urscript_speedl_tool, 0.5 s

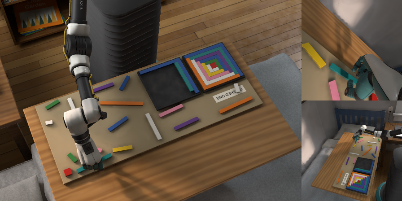R -148 1538 627, 0 100 0, 50 0 -87, 13, tips 17 27 106, 17 67 108, 7 43 74, -10 40 66, -21 40 59. Base. Camera 1563, 4 86 51, 100 -4 0

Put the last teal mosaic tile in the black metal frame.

speedl(in_tool([0.000, -0.001, 0.013, 0.00, 0.00, 0.00]), a=5)
rq_move(219)
set_thumb([0.000, 0.000, 0.000])
set_index([0.000, 0.000, 0.000])
set_middle([0.000, 0.000, 0.000])
set_ring([0.000, 0.000, 0.000])
set_little([0.000, 0.000, 0.000])
set_base([0.000, 0.000, 0.000])
